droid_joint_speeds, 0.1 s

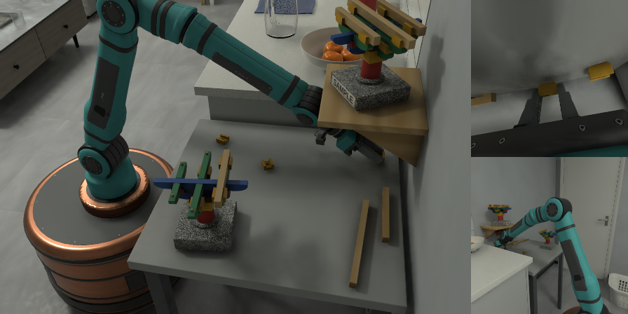R joints 12 18 101 28 9 -31, 955 -181 27, 79 -10 -60, 13 99 0, 27. Base. Camera 762 -1138 805, -15 76 -64, 99 14 -7

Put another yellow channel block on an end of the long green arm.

[0.01, -0.07, 0.10, 0.14, -0.03, -0.15, 1.00, 0.000, 0.000, 0.00]
